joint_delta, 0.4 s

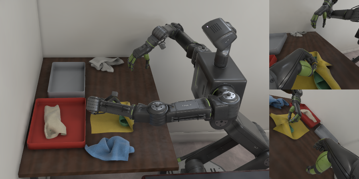R joints 93 77 -66 136 -98 83 -133, 375 -255 954, 1 -1 -100, 98 21 1, 70, tips 15 5 124, 21 90 126, 4 89 125, -13 90 121, -28 92 108. L joints 83 4 -83 29 137 -99 -51, 496 0 855, -63 -8 -77, 1 99 -11, 0, tips 16 -50 120, 21 -61 126, 4 -57 124, -13 -55 121, -28 -57 109. Torso joints 283. Base. Camera 640 1392 1935, -12 -82 -56, -99 11 6

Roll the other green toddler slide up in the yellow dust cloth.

R500500500500500500500501t500500500i500500500m500500500r500500500l500500500 L500500500500500500500517t499519505i500500499m500495501r500493500l500493500
